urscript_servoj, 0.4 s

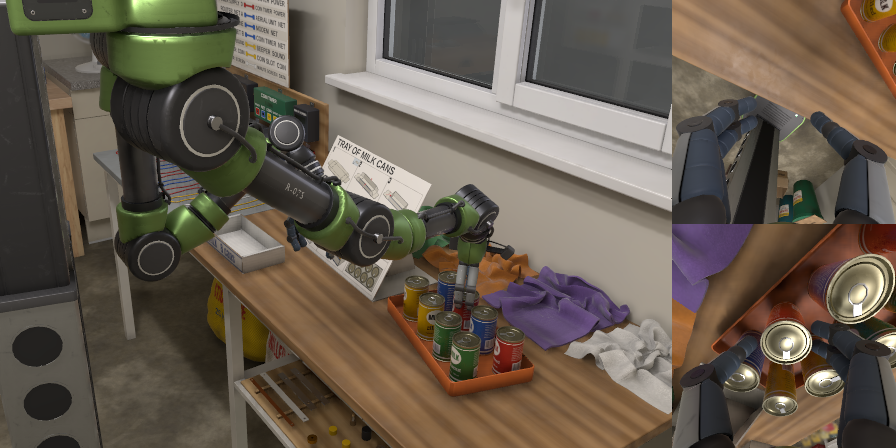R joints -24 45 40 23 -50 143, 701 94 890, 0 0 -100, -62 -78 0, 59, tips 0 -39 145, 12 37 147, -12 37 147. L joints 11 -8 134 38 -104 130, 403 218 992, 0 0 -100, 57 -82 0, 59, tips 0 39 145, 12 -37 146, -12 -37 146. Torso joints 679. Base. Camera -39 -1016 1638, 34 85 -41, 93 -36 1
servoj([-0.4210, 0.7879, 0.6924, 0.3987, -0.8775, 2.5029]) # right
rq_move(135) # right
set_thumb([0.000, -0.039, 0.145]) # right
set_index([0.012, 0.037, 0.147]) # right
set_middle([-0.012, 0.037, 0.147]) # right
servoj([0.1944, -0.1347, 2.3403, 0.6559, -1.8194, 2.2714]) # left
rq_move(136) # left
set_thumb([0.000, 0.039, 0.145]) # left
set_index([0.012, -0.037, 0.146]) # left
set_middle([-0.012, -0.037, 0.146]) # left
set_torso([0.679])
set_base([0.000, 0.000, 0.0000])

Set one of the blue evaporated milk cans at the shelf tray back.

servoj([-0.4206, 0.7907, 0.6849, 0.4006, -0.8726, 2.5004]) # right
rq_move(160) # right
set_thumb([0.000, -0.035, 0.145]) # right
set_index([0.012, 0.032, 0.147]) # right
set_middle([-0.012, 0.032, 0.147]) # right
rq_move(135) # left
set_index([0.012, -0.038, 0.146]) # left
set_base([0.000, 0.000, -0.0001])
